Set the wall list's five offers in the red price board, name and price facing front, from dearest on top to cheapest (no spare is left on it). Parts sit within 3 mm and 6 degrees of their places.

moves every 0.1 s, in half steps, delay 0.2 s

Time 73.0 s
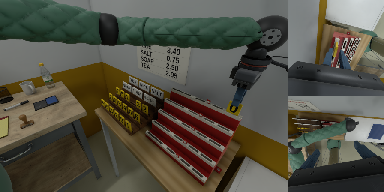C532 R553456348500600500586500449110e598421232 L579568339500600500425500433022e461512386

L431494535e448504537
L413512545e428510547
L402524552
L404530549
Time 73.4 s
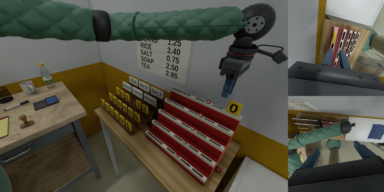C532 R553456348500600500586500449110e597421232 L566566347500600500425501433022e448511395

L405534547
L405534547
L405532549e413518532
L405532549e409512531
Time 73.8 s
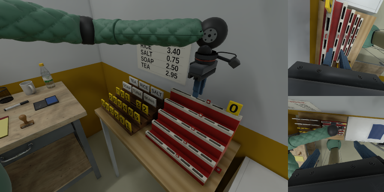C532 R553456348500600500586500449110e598421231 L546574358500600500425501433022e428516405

L404532549
L404532549
L405532549
L407532548
